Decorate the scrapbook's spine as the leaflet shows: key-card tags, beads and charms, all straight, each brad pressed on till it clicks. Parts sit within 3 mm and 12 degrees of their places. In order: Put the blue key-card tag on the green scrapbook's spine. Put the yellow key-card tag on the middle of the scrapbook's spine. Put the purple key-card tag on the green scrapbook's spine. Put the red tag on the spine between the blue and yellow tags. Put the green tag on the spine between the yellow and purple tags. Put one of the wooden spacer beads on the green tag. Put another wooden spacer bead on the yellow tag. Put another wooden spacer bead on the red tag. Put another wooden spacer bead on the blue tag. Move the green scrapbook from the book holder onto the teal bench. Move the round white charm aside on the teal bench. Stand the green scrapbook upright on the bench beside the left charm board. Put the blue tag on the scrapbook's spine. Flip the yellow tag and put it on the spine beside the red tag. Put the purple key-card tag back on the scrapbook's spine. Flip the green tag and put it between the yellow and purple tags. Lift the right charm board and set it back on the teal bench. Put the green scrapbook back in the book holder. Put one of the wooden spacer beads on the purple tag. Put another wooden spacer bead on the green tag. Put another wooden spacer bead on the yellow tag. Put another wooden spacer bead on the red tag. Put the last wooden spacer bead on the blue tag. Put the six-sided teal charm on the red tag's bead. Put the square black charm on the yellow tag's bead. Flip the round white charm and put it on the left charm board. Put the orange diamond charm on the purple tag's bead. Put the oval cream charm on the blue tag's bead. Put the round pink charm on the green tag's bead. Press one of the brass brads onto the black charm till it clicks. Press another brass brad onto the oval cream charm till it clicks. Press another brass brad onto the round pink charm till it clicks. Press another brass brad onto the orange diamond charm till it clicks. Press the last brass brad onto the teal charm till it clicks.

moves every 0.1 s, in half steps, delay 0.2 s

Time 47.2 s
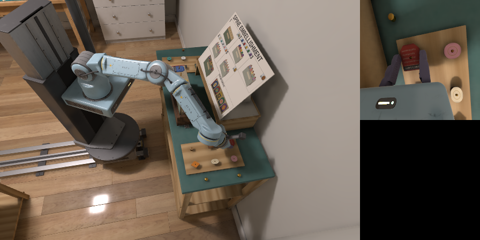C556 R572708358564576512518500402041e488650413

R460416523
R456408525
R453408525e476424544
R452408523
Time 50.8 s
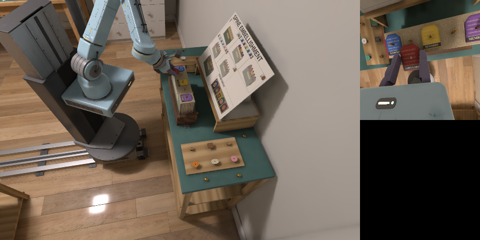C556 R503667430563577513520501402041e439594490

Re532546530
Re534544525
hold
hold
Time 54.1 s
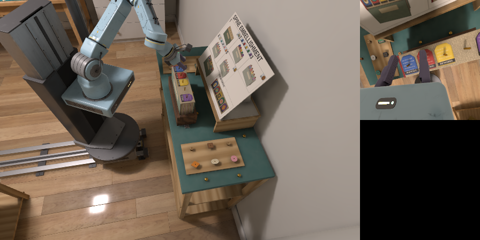C556 R516665441564577502502500400048e447614509

R517498562500538500500e463562564
R518502560500538500500
R517504556500538500500
R515506557499538499500
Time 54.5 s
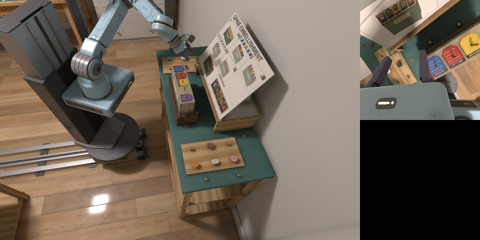C556 R520665455562577484474500403064e437626525

R514508553499538499500
R515512552500538500500e493558526
R514516550501538499500e502556518
R512522552501538499500e502552515
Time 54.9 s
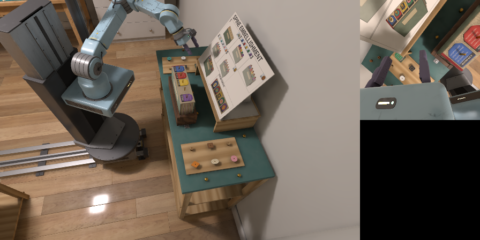C556 R524666467555576466447500415064e432638533

R512526549500536500500
R512532546500538500500
R511538545500538500500
R509544543500538500500
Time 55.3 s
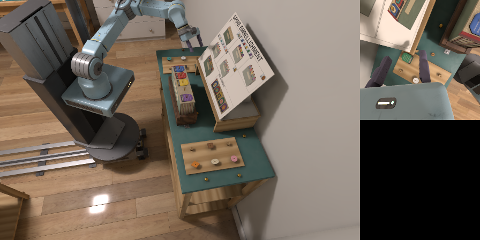C556 R527671478543576452426500433064e432649537

R507550539500538500500
R507556536500538500500
R509562538501538499500
R507568539501538499500
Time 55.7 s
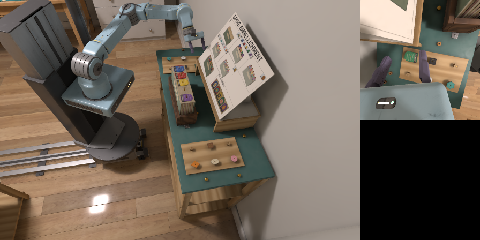C556 R529682488527576441410500457064e436658537

R507570539500534500500
R509564535500526500500
R508552529501518501500
R505536521
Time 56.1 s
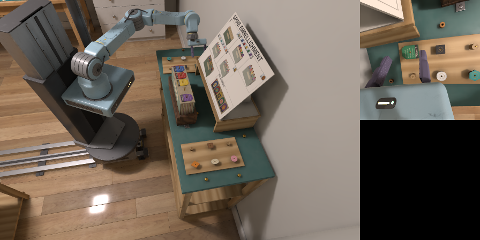C556 R530696496511576436402500483064e442664535

R502520513501502499500
R500508506
hold
hold
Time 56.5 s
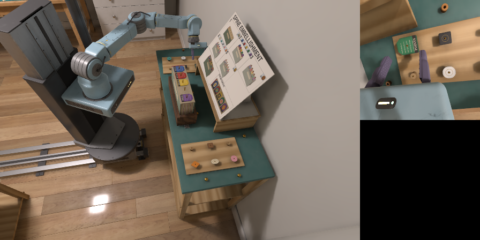C556 R531703500508576436401500488064e446667533

hold
R502506489e500512500
R503514476
R504520469
R504522471
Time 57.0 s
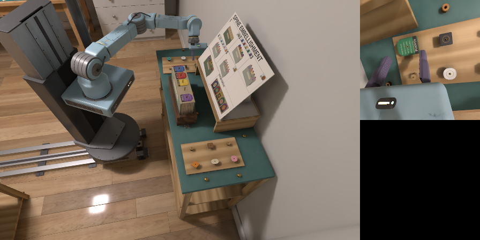C556 R532704499508576436401501488064e446668533

R505520480
R504520487
R504514496
R506506500
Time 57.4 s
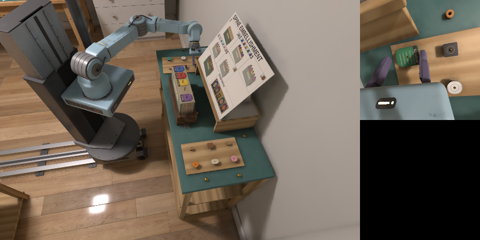C556 R533709493508577436401500488064e447671532

R504502501
hold
hold
R500498500500500500485
